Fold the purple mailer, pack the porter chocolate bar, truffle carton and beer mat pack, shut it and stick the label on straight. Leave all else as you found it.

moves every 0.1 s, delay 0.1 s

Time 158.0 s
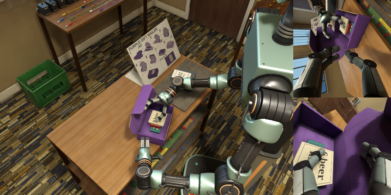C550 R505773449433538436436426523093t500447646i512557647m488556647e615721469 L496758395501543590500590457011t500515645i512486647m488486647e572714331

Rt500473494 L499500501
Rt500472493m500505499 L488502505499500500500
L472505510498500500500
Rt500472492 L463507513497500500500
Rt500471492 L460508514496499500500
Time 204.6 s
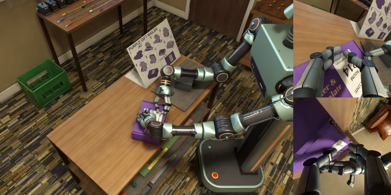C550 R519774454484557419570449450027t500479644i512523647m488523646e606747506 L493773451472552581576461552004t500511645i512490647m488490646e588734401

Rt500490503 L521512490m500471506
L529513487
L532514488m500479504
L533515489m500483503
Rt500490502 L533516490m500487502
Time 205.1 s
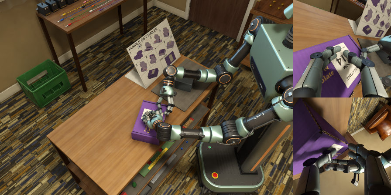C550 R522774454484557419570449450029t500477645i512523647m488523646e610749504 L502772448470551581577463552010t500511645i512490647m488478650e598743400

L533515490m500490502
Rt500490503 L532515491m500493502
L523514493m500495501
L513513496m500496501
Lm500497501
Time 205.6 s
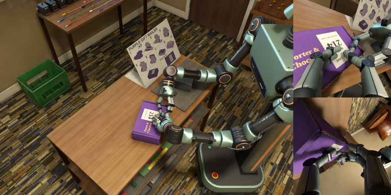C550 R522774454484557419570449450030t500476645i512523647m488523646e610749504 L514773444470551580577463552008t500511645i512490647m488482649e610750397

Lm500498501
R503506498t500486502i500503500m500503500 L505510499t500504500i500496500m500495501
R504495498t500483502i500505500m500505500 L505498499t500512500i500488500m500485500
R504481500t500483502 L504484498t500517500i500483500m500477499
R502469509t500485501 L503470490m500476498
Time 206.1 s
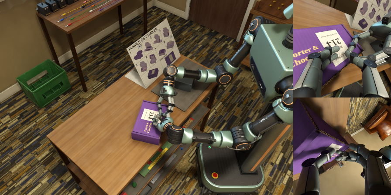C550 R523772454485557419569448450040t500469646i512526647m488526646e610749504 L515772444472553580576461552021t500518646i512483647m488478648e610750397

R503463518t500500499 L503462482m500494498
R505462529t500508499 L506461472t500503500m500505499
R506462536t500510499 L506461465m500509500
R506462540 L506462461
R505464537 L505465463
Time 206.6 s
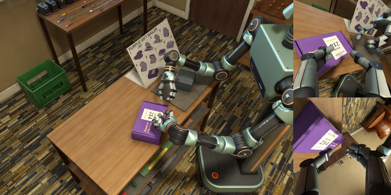C550 R525754466485557419569448450042t500469646i512528647m488528646e608749512 L517754431472553580575461553041t500529646i512472647m488469647e609749387

R504476525 L504476475
R503491510 L503490491m500501500
hold
hold
hold
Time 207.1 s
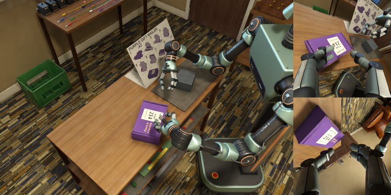C550 R526746475486557419569447450040t500470646i512528647m488528646e606748522 L518746422472553580575460552040t500529646i512472647m488472647e607745376

hold
L501500500
hold
hold
hold
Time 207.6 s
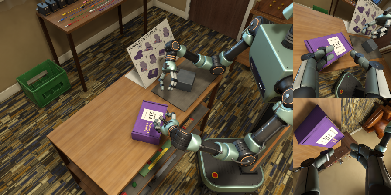C550 R526746475486557419569447450040t500470646i512528647m488528646e606748522 L518746422472553580575460552040t500529646i512472647m488472647e607745376

done
